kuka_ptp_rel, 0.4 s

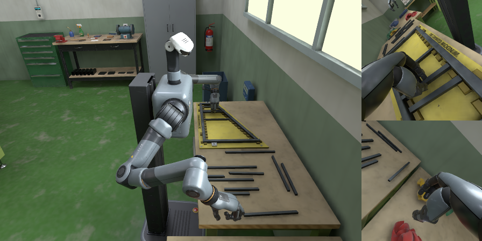R joints -37 35 54 133 79 -82 -21, 300 -518 177, 5 1 -100, 98 18 5, 41, tips 17 18 124, 26 76 125, 6 76 125, -13 41 66. L joints -38 65 29 95 111 -93 -106, 252 542 36, 2 -6 -100, -7 100 -6, 5, tips 16 -35 123, 24 -57 124, 6 -57 124, -14 -43 57. Torso joints 706. Base. Camera 231 -1091 909, -12 85 -51, 99 12 -4

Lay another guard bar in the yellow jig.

R: GRIP(41.5)
L: PTP_REL {A1 1.09, A2 -0.16, A3 -1.49, A4 -1.12, A5 -0.64, A6 0.23, A7 -0.58}
L: GRIP(0.0)
